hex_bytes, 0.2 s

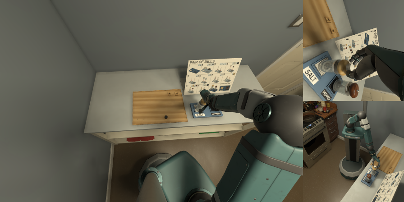R 383 702 388, 45 88 11, -23 0 97, 29, tips 15 25 124, 24 69 125, 6 69 125. Base. Head 62 62. Camera 885, 0 88 47, 100 0 0

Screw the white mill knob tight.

7FF7FF807800800800B538008198008007E18008007D5800800800800800800
